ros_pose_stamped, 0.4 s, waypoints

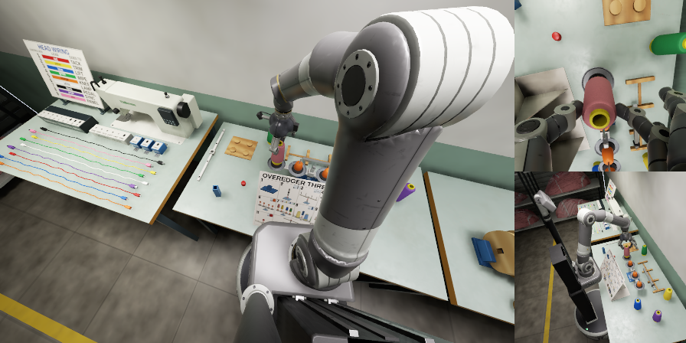R 508 107 972, 3 -4 -100, 92 -38 4, 44, tips 0 -36 176, 30 95 176, 0 31 178, -30 96 176. Base. Camera 8 163 1568, 51 4 -86, 9 -100 0
pose: {position: {x: 0.5084, y: 0.1072, z: 0.9721}, orientation: {x: 0.832, y: 0.554, z: 0.001, w: 0.022}}
gripper: {position: 0.0437}
thumb: {thumb_x: 0.0000, thumb_y: -0.0361, thumb_z: 0.1756}
index: {index_x: 0.0303, index_y: 0.0949, index_z: 0.1760}
middle: {middle_x: 0.0000, middle_y: 0.0309, middle_z: 0.1777}
ring: {ring_x: -0.0303, ring_y: 0.0955, ring_z: 0.1762}
base: {forward: 0.0000, left: 0.0000, turn_left: 0.000}

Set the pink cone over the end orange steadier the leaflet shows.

pose: {position: {x: 0.5084, y: 0.1072, z: 0.9481}, orientation: {x: 0.832, y: 0.554, z: 0.003, w: 0.022}}
gripper: {position: 0.0288}
thumb: {thumb_x: 0.0000, thumb_y: -0.0247, thumb_z: 0.1729}
index: {index_x: 0.0303, index_y: 0.0945, index_z: 0.1761}
middle: {middle_x: 0.0000, middle_y: 0.0141, middle_z: 0.1729}
ring: {ring_x: -0.0303, ring_y: 0.0954, ring_z: 0.1763}
base: {forward: 0.0001, left: 0.0000, turn_left: 0.000}
